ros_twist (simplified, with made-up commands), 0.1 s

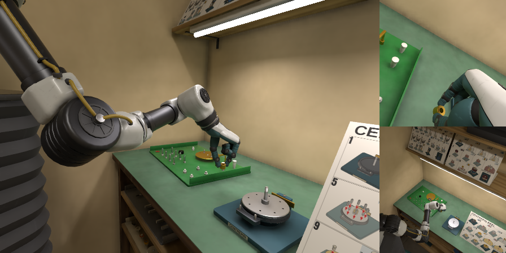R 455 -494 90, 1 0 -100, 68 -73 1, 5, tips 14 33 124, 16 60 125, 7 45 63, -10 43 56, -22 42 51. Base. Camera -162 -671 323, 88 43 -19, 44 -90 4

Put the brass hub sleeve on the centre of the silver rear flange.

twist: {linear: {x: -0.095, y: -0.126, z: 0.040}, angular: {x: 0.01, y: -0.03, z: -0.62}}
gripper: {position: 0.000}
thumb: {thumb_x: 0.000, thumb_y: 0.000, thumb_z: 0.000}
index: {index_x: 0.000, index_y: 0.000, index_z: 0.000}
middle: {middle_x: 0.000, middle_y: 0.000, middle_z: 0.000}
ring: {ring_x: 0.000, ring_y: 0.000, ring_z: 0.000}
little: {little_x: 0.000, little_y: 0.000, little_z: 0.000}
cmd_vel: {linear: {x: 0.000, y: 0.000}, angular: {z: 0.00}}
